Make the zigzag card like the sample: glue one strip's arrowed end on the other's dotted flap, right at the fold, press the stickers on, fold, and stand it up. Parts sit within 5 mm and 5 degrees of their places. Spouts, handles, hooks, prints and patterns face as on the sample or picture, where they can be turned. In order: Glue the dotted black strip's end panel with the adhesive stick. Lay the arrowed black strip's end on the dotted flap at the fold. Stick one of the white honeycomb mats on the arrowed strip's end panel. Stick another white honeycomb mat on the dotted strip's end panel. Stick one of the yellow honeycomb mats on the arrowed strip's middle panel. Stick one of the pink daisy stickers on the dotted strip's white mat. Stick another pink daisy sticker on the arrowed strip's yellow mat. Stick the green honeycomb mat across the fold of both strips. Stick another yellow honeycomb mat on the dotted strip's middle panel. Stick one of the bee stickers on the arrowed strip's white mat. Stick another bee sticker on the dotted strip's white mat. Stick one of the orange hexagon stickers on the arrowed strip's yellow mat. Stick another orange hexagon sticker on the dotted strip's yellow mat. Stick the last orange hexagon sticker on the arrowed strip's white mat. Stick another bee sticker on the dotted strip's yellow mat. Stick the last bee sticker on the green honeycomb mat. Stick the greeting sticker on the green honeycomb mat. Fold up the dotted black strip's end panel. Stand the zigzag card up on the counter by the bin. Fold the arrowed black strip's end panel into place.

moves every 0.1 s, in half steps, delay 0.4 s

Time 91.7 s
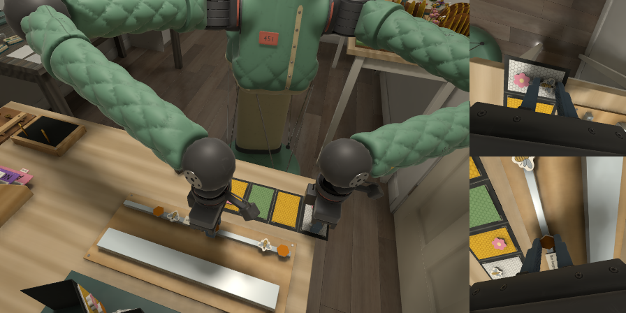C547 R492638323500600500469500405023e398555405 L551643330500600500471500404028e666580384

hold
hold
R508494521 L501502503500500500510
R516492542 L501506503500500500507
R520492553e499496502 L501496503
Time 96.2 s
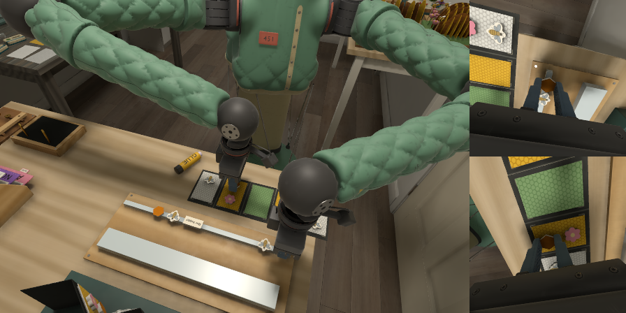C547 R504643357500600500471500404023e393554409 L530637312500600500469500405023e640578374

R502522501
R502518501
R503512503
R501506503
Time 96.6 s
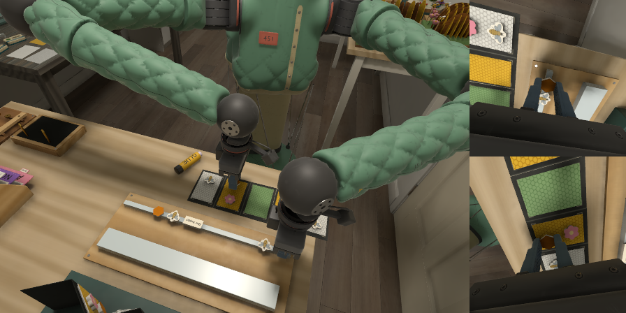C547 R504641357500600500471500404023e393553409 L530637312500600500469500405023e640578374

R501504503
R501494503
R501484503e509492495
R502482501e510496493
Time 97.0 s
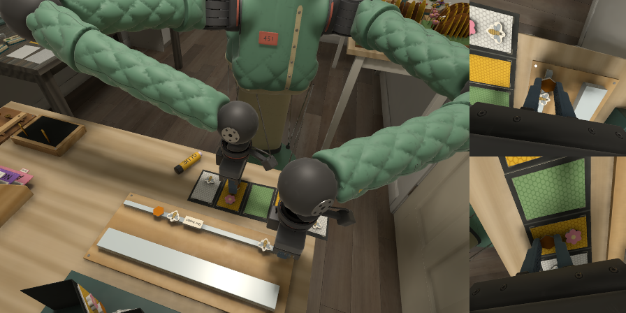C547 R504644357500600500471500404023e393555409 L529637312500600500469500405023e640578374

R503488503e508502493
hold
hold
R502502501500500500510 L504496515
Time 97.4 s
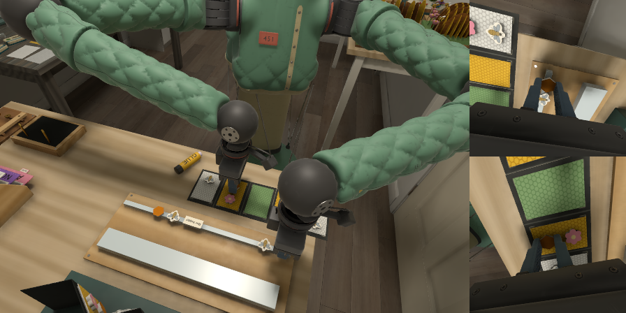C547 R503643357500600500471500404023e394554409 L529638312500600500469500405023e640578374

R502506501500500500507 L506496529
R504496502 L508494535e508502502
R498478499 L508494535e507500503
R478464490 L507494538
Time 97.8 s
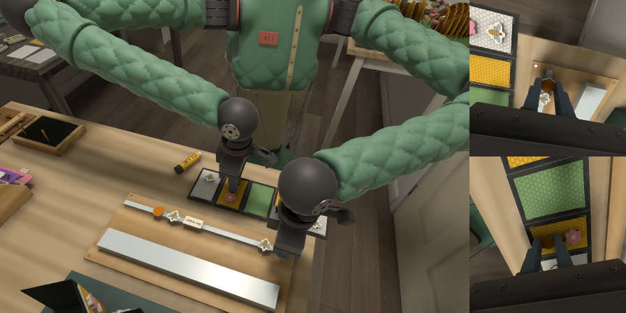C547 R504643357500600500471500404023e394554409 L530637312500600500469500405023e641578374

R451464477500502500508 L508500541
R427470462e467500529 L508494541
R411488455e464510530 L510500544
R405496452e467516529 L509502542500498500500
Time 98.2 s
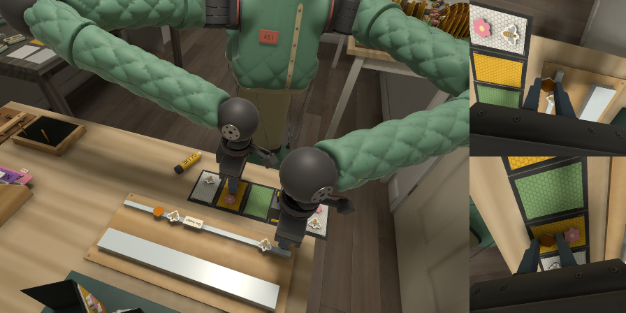C547 R503641356500600500471500404030e392554411 L531637319500600500469500405023e645577376

R403498451 L509506537
R405496452 L507510532
R407496453 L507514528
R416500457e485516513 L506516525
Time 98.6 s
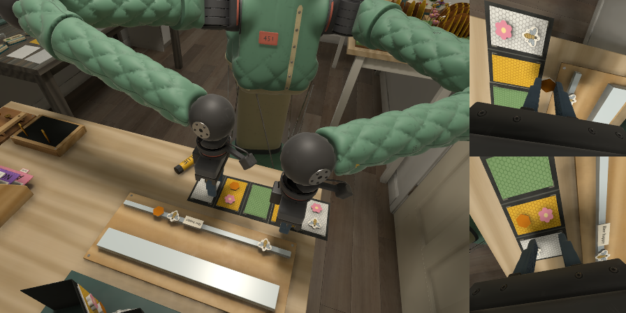C547 R489637349501600500470500405038e385553417 L532637326500600500469500405023e649576377

R432502467499502502500e493510506 L505514522
R460500482 L504508515
R489496495 L504500506
R500496500
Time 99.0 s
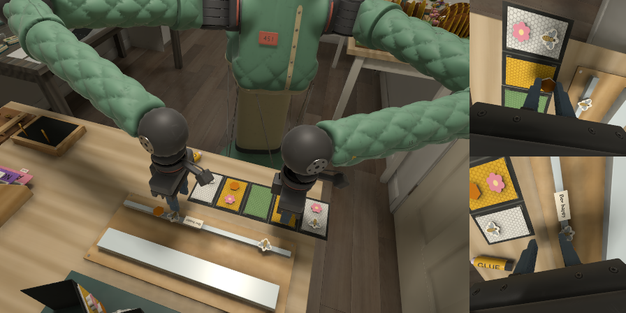C547 R466637338501600500470500405038e377558426 L534640334500600500470500405023e653578378

hold
R503498503
R502504505 L501502503
R504510506 L501508503
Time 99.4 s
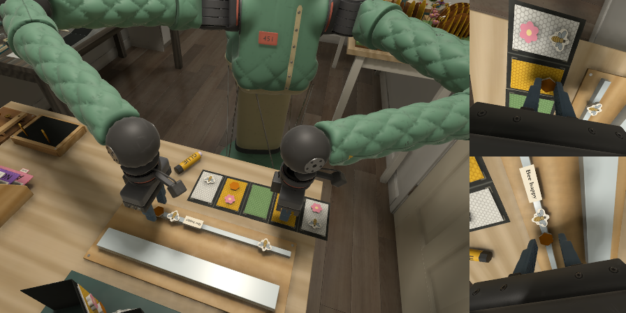C547 R459637334500600500469500405038e376558427 L534642336500600500470500405023e653579379

R502512505 L501510503
R503508503 L502508501
R501504503 L502508501
L502510501
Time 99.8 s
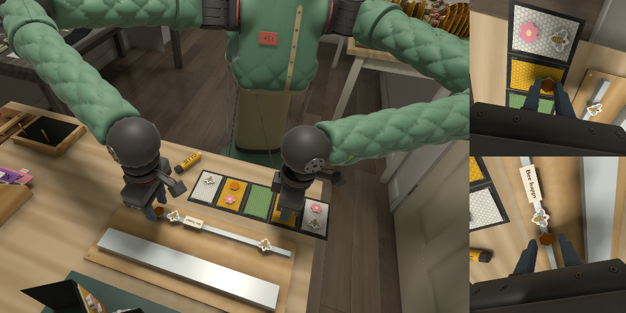C547 R458639334500600500469500405038e375559427 L534642336500600500470500405023e653580379

L501506503
R504498502500500500474
hold
R502498501
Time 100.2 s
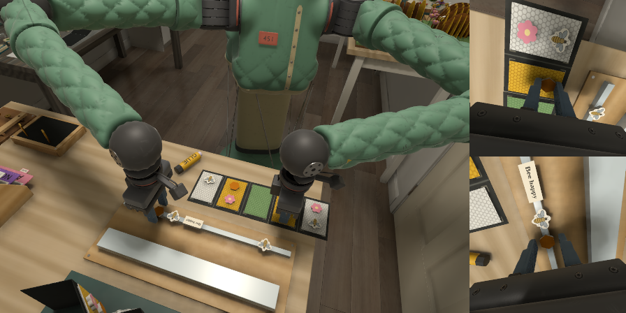C547 R459641334500600500469500405038e375560427 L534645336500600500470500405023e653581378

hold
R502490501 L501500503
R502476501 L501488503
R501472503 L501482503
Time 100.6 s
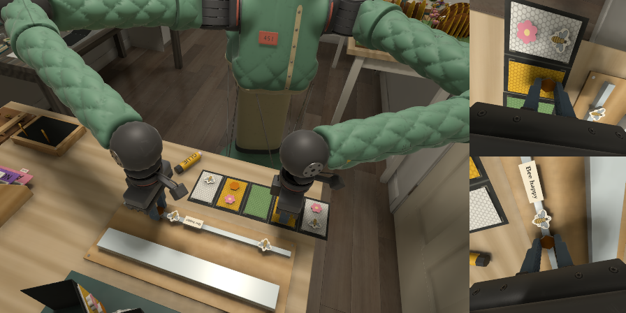C547 R459641335500600500469500405023e376560427 L534645336500600500470500405023e653581378

hold
L503492503
hold
hold
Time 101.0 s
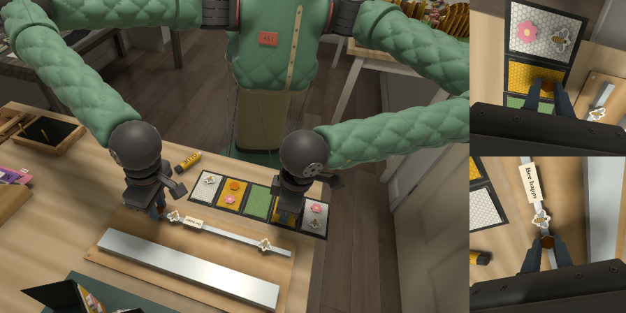C547 R459638334500600500469500405023e375559427 L534644336500600500470500405023e653580378

L502486501
L502476501
L501486503
L503506503e493508497
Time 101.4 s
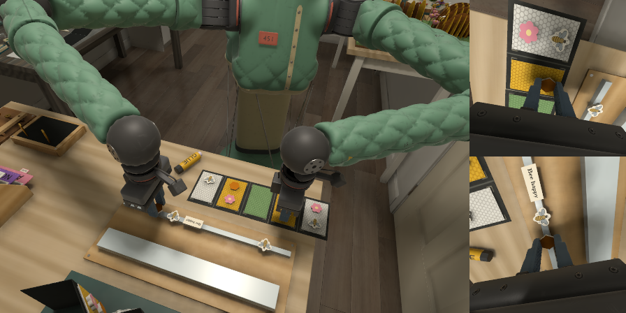C547 R459637335500600500469500405023e375559428 L534642336500600500470500405023e653580379

L501518503e491510496
L502520501
L501520503
L502514501
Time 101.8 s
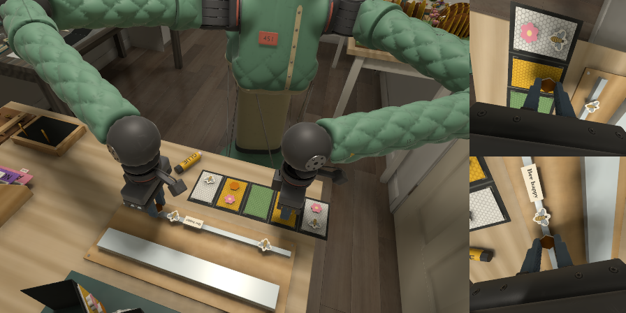C547 R459637335500600500469500405023e375559428 L534640336500600500470500405023e653579379

hold
L502504501
L502494501
L502484501
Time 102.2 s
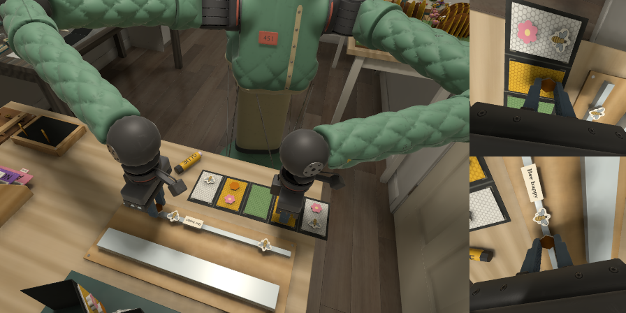C547 R459637334500600500469500405023e375558427 L534645336500600500470500405023e653580378

L503482503
R503494503
hold
hold
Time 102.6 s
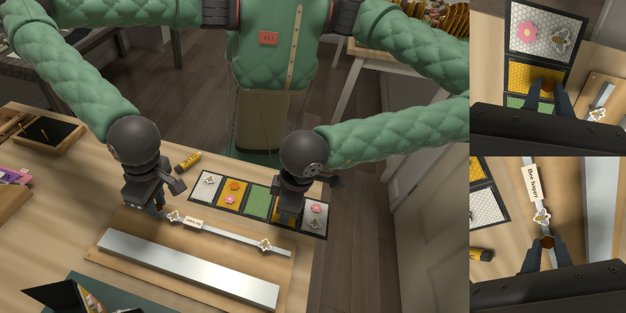C547 R459638334500600500469500405023e375559427 L534644336500600500470500405023e653580378

L502486501
L502476501
L501486503
L501506503
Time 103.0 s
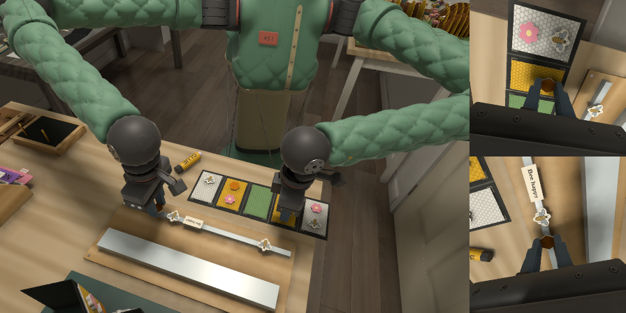C547 R459637335500600500469500405023e375558427 L534642336500600500470500405023e653579379

L501520503
L502520501
L502518501
L502512501
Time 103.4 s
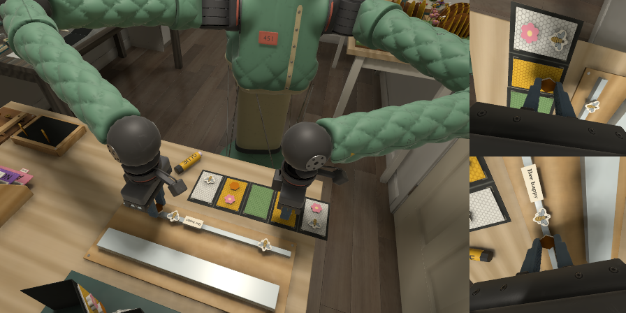C547 R459637335500600500469500405023e375558427 L534640336500600500470500405023e653579379

L501506503
L501504503
Re508508488 L501494503e491498496
L501484503
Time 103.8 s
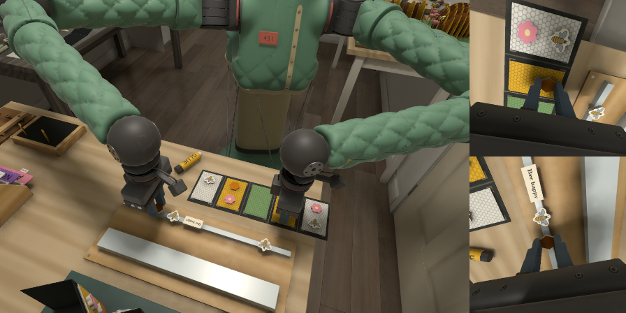C547 R459637334500600500469500405023e375558427 L534645336500600500470500405023e653581378

L501482503
L503488503
hold
hold
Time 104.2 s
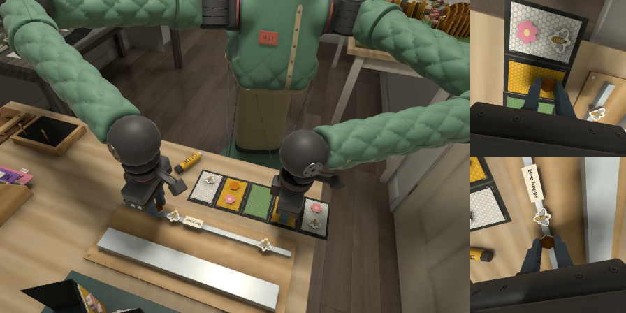C547 R459638334500600500469500405023e375559427 L534644336500600500470500405023e653580378

L502484501
L502476501
L501486503
L501508503
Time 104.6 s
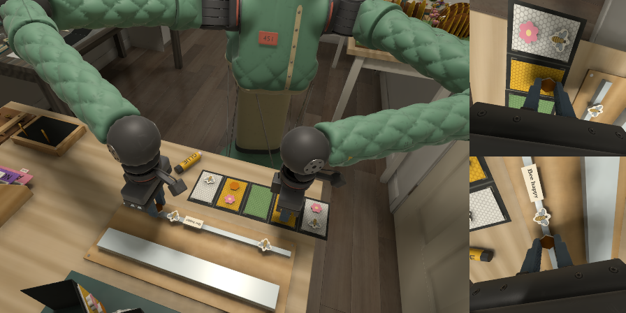C547 R459637335500600500469500405023e375559427 L534642336500600500470500405023e653579379

L501520503
L502522501
L502518501
L503514503
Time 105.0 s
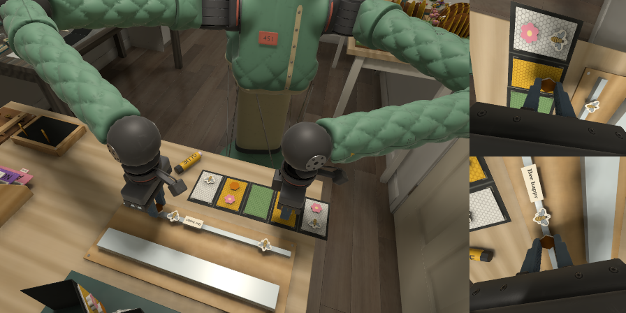C547 R459637335500600500469500405023e375559427 L534640336500600500470500405023e653579379

L503508503
hold
hold
L501506503
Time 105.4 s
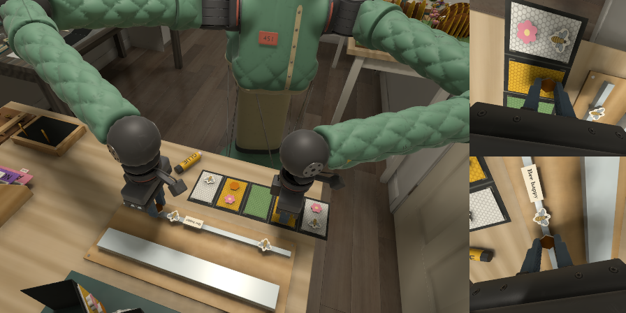C547 R459637334500600500469500405023e375559427 L534645336500600500470500405023e653581378

R502496501 L501496503
L503484503
L503482503
hold
L501494503
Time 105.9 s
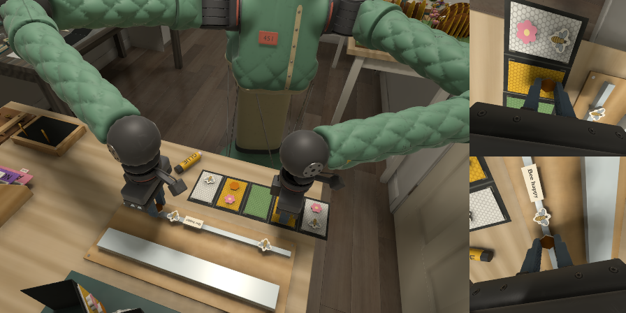C547 R459637334500600500469500405023e375559427 L534645336500600500470500405023e653581378

hold
L502496501
L501486503e491496496
L500476504e490490498
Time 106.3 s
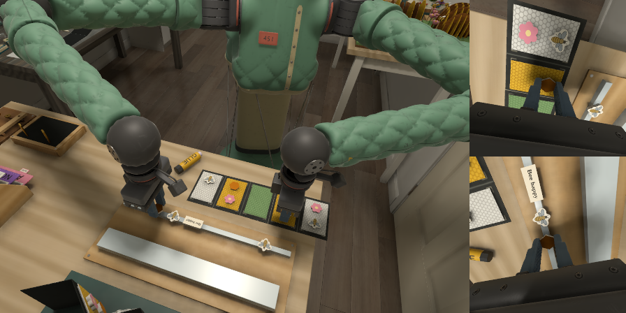C547 R459637334500600500469500405023e375559427 L534643336500600500470500405023e653580379

Re510506487 L500484504
L501504503
L500510500
L502522501
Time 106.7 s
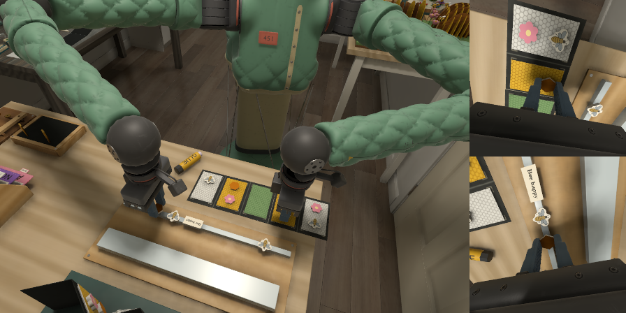C547 R459637334500600500469500405023e375558427 L534641336500600500470500405023e653578379

L502518501
L501512503
L503508503
L503506503
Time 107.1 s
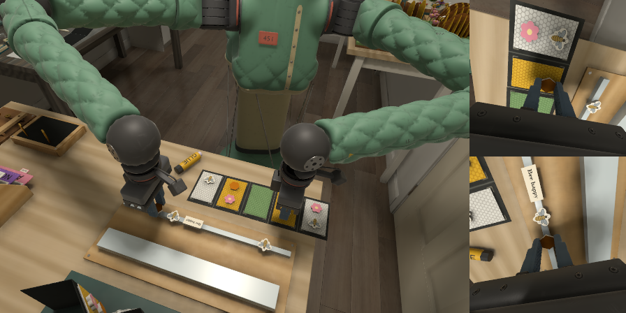C547 R459637334500600500469500405023e375558427 L534642336500600500470500405023e653579378

hold
hold
L503494503
L503484503
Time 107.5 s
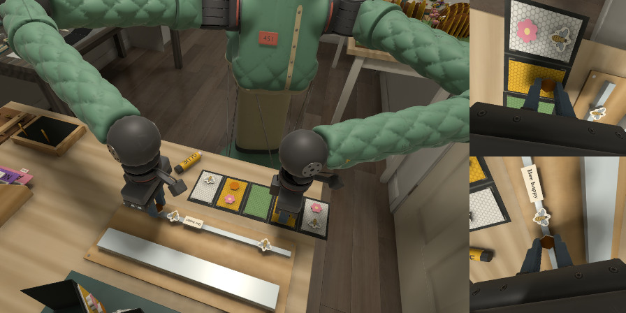C547 R459637334500600500469500405023e375558427 L534645336500600500470499405023e653580378

L502482501
hold
hold
hold
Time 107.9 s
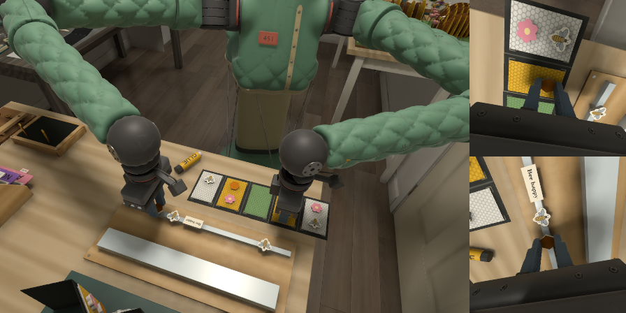C547 R459637334500600500469500405023e375558427 L534644336500600500470500405023e653580378

R520494514 L501502503500498500510
R538492526 L501506503500498500507
R552492535 L503496503
R557494539500498500500 L501480498499500502510
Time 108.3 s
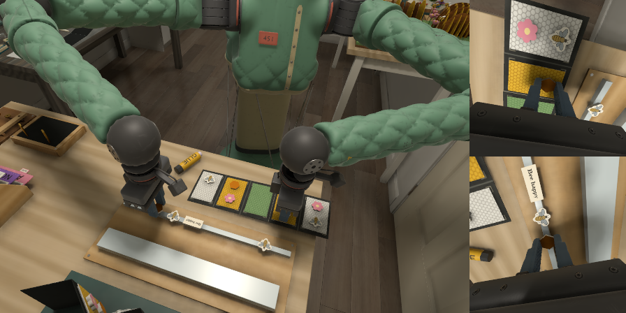C547 R459637334500600500469500405023e375558427 L534643336500600500470500405023e653580378

R558496542e522494475 L489466480
R558500542e522492475 L474462460500502500500
R557504539 L459470435
R552510535 L450486422e418502473
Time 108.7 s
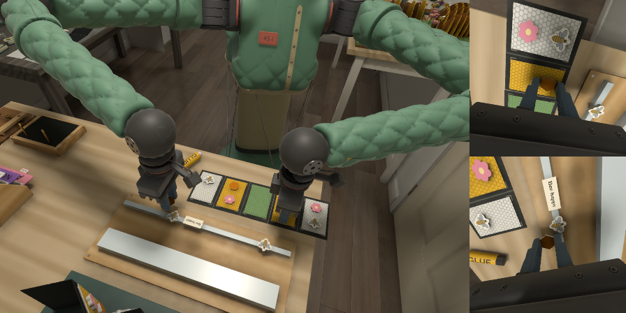C547 R468636341500600500470500405023e377557426 L534642336499600500471500404030e653579378

R544518529 L454500424e417506475
R532522521 L462502439
R519514515 L479500464
R507502508
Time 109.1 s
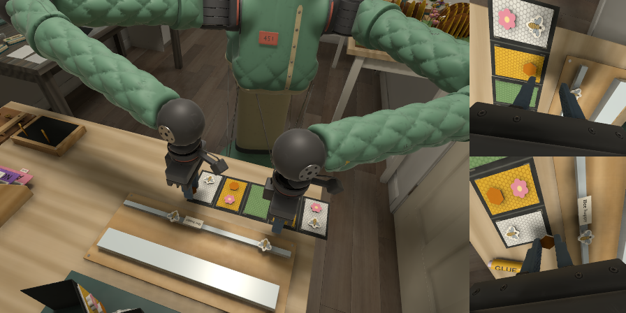C547 R479637348500600500470500405023e379556423 L527637325500600500470500405043e646577376

hold
hold
R502504501500498500500 L500506504498502499500
R501510498500496500500 L497514505
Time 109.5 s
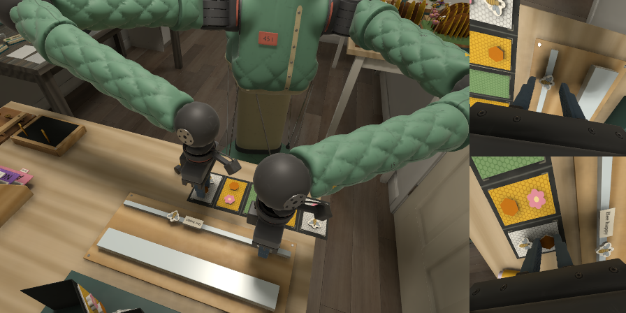C547 R484642351500600500470500405023e382556420 L520637314500600500470500405043e634577373

R500510500 L500514504
R502508501 L503510503
R501508503
R501508503 L501500503
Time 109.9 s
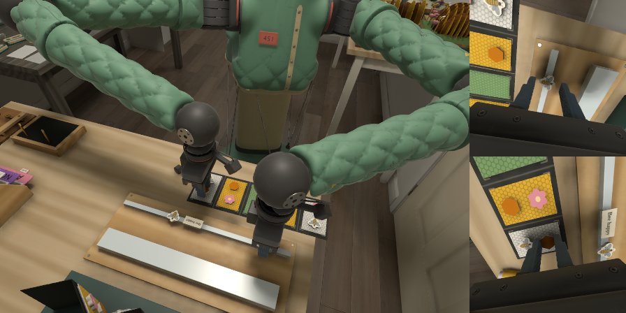C547 R484643351500600500472500404023e382557420 L520639315500600499469499405043e633578372

hold
hold
hold
L502496501500500500474
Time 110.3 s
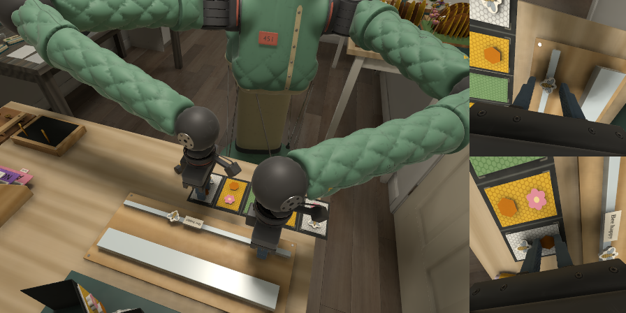C547 R484644351500600500472500404023e382558420 L520641315500600499469499405043e633579372

hold
hold
hold
R501500503 L504490502
R501488503 L503478503
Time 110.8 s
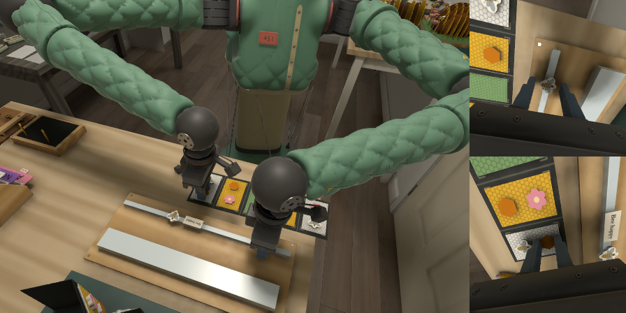C547 R484644351500600500472500404023e382558419 L520641315500600499469500405030e633579372

R501484503 L501474503
R501486503 L501482503
R503492503
hold
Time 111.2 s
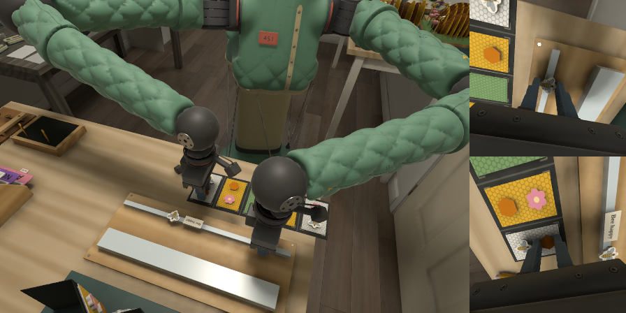C547 R484644351500600500472500404023e382558419 L520640315500600499469500405028e633579372

hold
R502484501
R502474501e507492494
R501484503
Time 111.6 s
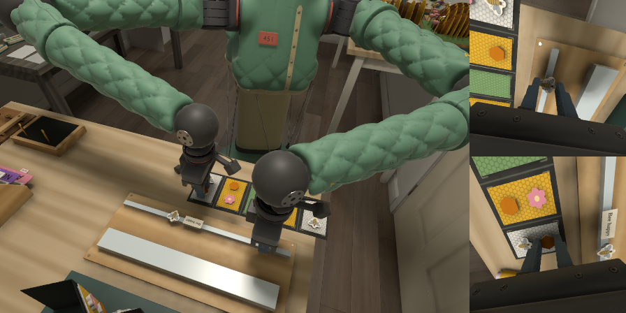C547 R484642351500600500472500404023e382557420 L520637315500600499469500405028e633578372

R501502503
R501516503
R502520501
R502516501
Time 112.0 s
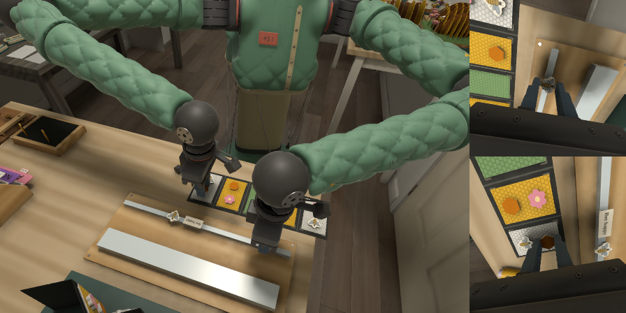C547 R484640351500600500472500404023e382556420 L520637315500600499469500405028e633578372

R502512501
R503508503
R503506503
R501508503
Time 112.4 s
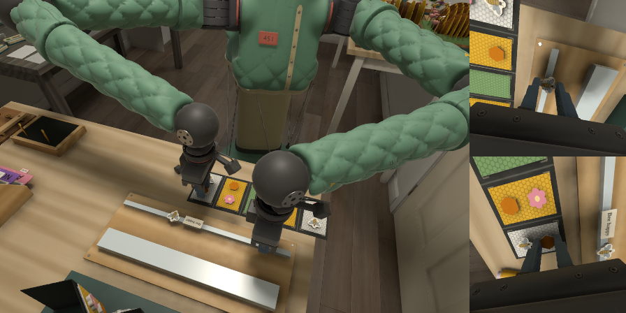C547 R484643351500600500472500404023e382557420 L520637315500600499469500405028e633578372

hold
hold
R501496503
R501484503
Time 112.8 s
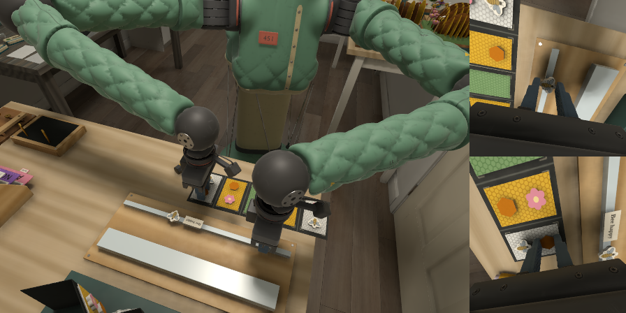C547 R484644351500600500472500404023e382558419 L520637315500600499469499405028e633578372

R501482503
R503488503
hold
hold
hold
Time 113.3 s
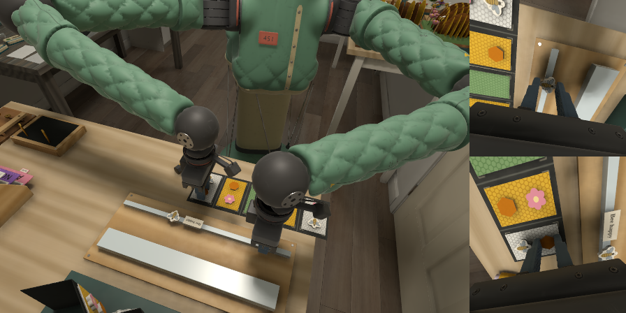C547 R484643351500600500472500404023e382558420 L520638315500600500469500405028e633578372

R502502501500500500510 L513496524500498500500
R502506501500500500507 L526492549e532502508
R503494503 L535492562e541496512
R500478500500500500513e507494494 L538494570
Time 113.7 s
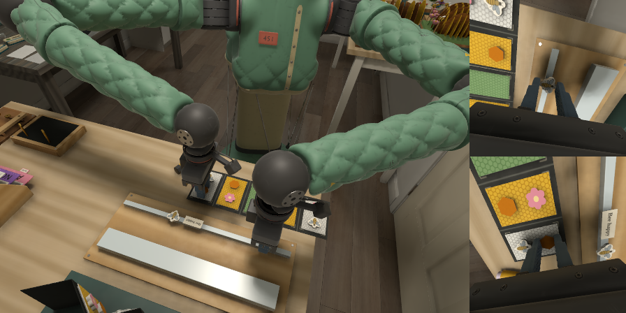C547 R484642351500600500472500404023e382557420 L520637315500600499469499405028e633578372

R486466483 L539498573e542508513
R472460461500502500500 L539494573
R455476440e506506492 L540510571503498499500
R445486424500502500500e508504488 L536508565
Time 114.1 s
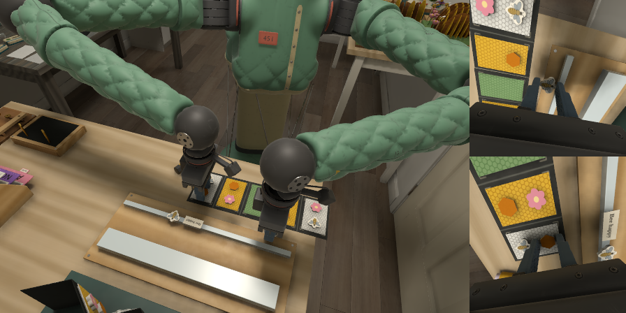C547 R484643351500600500472500404030e382558420 L525637325500600499470499405028e644576375

R447498429499502502500 L530518555
R456504442499502502500 L523526541
R476500467 L515518525
R493498492
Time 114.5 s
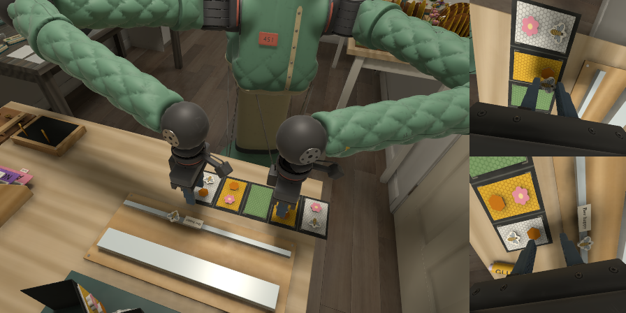C547 R476636341500600500471501404043e381556421 L533637340500600499471499404028e655576379

R501496503
hold
hold
hold
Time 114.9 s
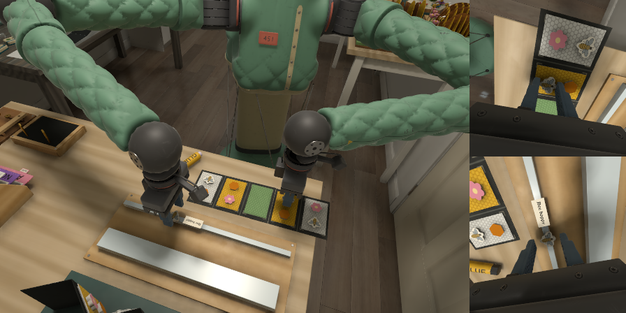C547 R468638331500600501470501405043e382557420 L537642347500600500471500404028e659578381

R501504503 L499504502
R502512505 L499510502
R502514505 L499510502
R501508503 L501506503
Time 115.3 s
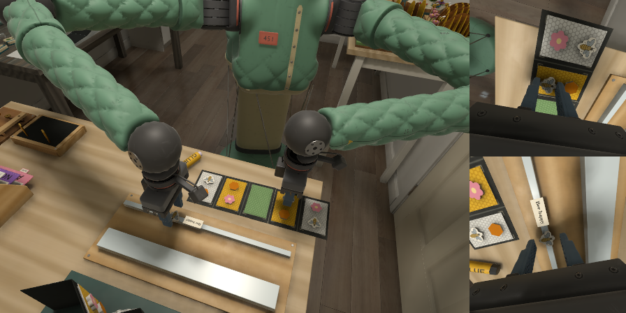C547 R468637331500600500470500405043e382557420 L537642347500600500471500404028e659578381

R502502501 L501508503
L502510501
R503498503498500499474 L502508501499500502500
R502498501
